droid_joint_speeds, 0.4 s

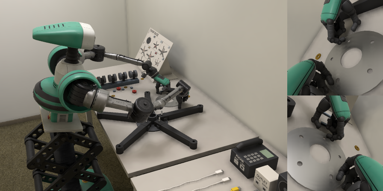R joints 77 18 -60 56 85 -58 -42, 670 -26 -2, 4 9 -100, 41 91 10, 17, tips 17 24 107, 17 70 108, 6 44 75, -10 40 67, -19 34 62. L joints 91 44 -91 82 88 -37 -9, 645 130 -3, 7 -6 -100, -71 70 -9, 17, tips 17 -25 106, 17 -69 106, 6 -44 74, -10 -40 66, -19 -33 62. Torso joints 166. Base. Camera -110 -1543 954, 31 83 -46, 93 -36 -3

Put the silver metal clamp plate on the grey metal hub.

[-0.01, -0.02, 0.00, -0.02, -0.01, 0.01, -0.01, 0.82, 0.000, 0.000, 0.000, 0.000, 0.000, 0.000, 0.000, 0.000, 0.000, 0.000, 0.000, 0.000, 0.000, 0.000, 0.000, 0.01, -0.01, 0.00, -0.01, 0.00, -0.01, 0.01, 0.82, 0.000, 0.000, 0.000, 0.000, 0.000, 0.000, 0.000, 0.000, 0.000, 0.000, 0.000, 0.000, 0.000, 0.000, 0.000, -0.002, 0.000, 0.000, 0.000]
